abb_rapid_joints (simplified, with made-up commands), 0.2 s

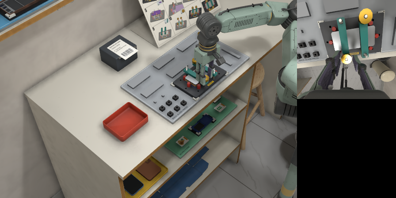R joints 63 103 -70 128 113 -98 77, 574 21 929, 0 0 -100, -15 -99 0, 35. Torso joints 604. Base. Camera -127 984 2080, 50 -46 -73, -72 -69 -5
MoveAbsJ [63.3,102.6,-69.7,127.6,112.6,-97.9,77.1], v10, fine, tool0;
g_MoveTo 35.3;
Set_torso [604.0];
Set_base [0.0,0.0,0.0];

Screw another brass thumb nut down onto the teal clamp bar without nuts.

MoveAbsJ [62.8,101.5,-69.1,127.7,111.9,-99.1,46.6], v30, fine, tool0;
